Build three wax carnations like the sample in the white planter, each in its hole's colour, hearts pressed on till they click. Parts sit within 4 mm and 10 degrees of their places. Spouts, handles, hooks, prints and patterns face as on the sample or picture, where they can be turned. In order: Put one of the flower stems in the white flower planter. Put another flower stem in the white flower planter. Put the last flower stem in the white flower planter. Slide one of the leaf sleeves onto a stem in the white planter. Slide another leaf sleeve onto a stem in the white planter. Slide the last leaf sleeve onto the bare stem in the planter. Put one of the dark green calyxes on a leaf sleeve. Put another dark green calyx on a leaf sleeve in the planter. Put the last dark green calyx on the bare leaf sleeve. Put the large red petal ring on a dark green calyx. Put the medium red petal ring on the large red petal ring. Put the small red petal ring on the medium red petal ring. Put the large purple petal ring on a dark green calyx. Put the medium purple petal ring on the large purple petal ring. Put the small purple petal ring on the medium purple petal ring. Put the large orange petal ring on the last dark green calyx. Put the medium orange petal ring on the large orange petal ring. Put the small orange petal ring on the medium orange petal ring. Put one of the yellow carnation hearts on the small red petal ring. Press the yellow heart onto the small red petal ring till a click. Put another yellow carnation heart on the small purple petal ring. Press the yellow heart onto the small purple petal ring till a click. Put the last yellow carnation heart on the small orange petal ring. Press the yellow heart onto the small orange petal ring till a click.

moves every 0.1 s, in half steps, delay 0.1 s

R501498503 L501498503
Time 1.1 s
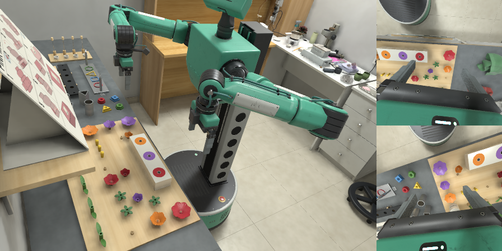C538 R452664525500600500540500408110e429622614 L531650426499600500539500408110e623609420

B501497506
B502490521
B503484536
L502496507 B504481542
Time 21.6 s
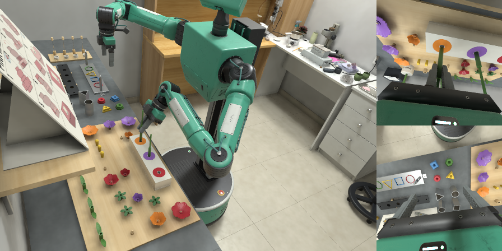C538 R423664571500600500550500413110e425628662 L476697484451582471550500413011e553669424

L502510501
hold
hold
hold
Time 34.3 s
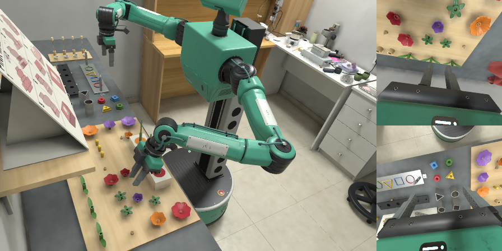C538 R424664570500600500550500413110e425628662 L481686406459588477549500413028e594647416

L448566407501498496500
L449562410499500496500
L452558415499500497500
L461548431
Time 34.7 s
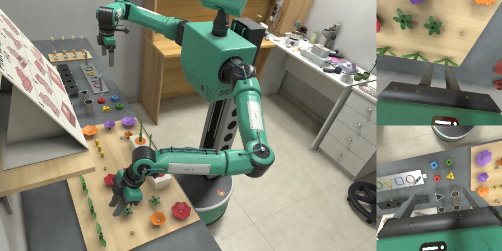C538 R424664570500600500550500413110e425628662 L467702383463591480550501413028e579654416

L476532453
L488516474
L496506492498500499500
hold
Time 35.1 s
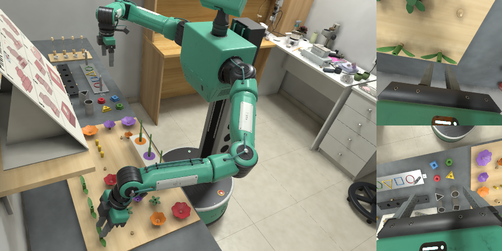C538 R424664570500600500550500413110e425628662 L461710371463591480550501413028e568658418

hold
L499512502500500500493
L498526506
L498530506
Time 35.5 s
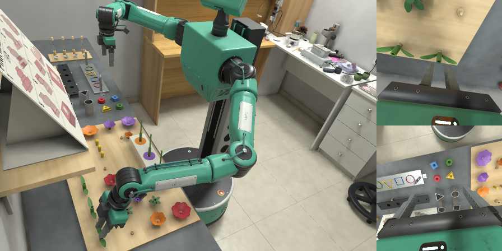C538 R424664571500600500550500413110e425628662 L461711371464591479550500413021e567658418

L501524503
L501514503
L501502503
hold
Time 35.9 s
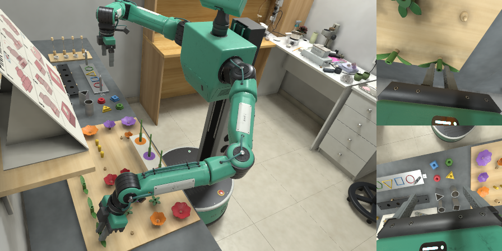C538 R424664570500600500550500413110e425628662 L460717372464591479550500413021e567661418

hold
L502498501500500500490
hold
hold
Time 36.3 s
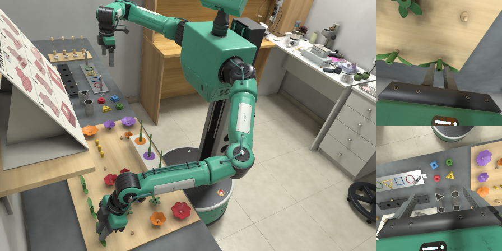C538 R424664571500600500550500413110e425628662 L460717372464591479550500413015e567661418

L502498501499500502497
hold
hold
L501496503
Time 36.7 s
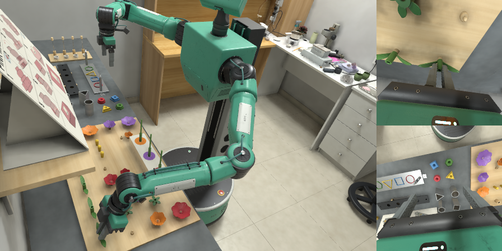C538 R424664571500600500550500413110e425628662 L460717371463590479550500413011e567661418

L501480503e491488497
L502458507
L514430526
L531416551
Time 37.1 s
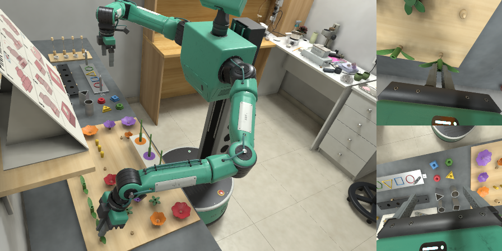C538 R424664570500600500550500413110e425628662 L461711373463591479550500413011e568658418

L548422579500498500500
L560440600
L564450607e572470496
L565450610e562470499
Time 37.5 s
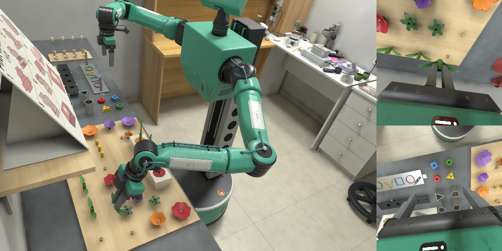C538 R424664571500600500550500413110e425628662 L471695391463590478550500414011e582653416

L564450612
L565450610
L565450610503498499500
L565450610
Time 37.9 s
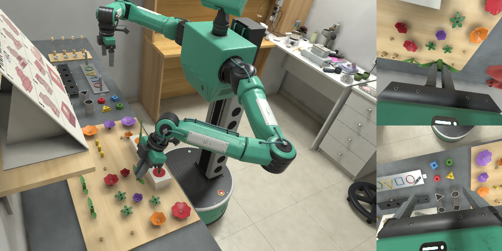C538 R424664571500600500550500413110e425628662 L485684415463590478551500414011e596646416

L562454607
L555458596
L542468572
L527480544501500498500
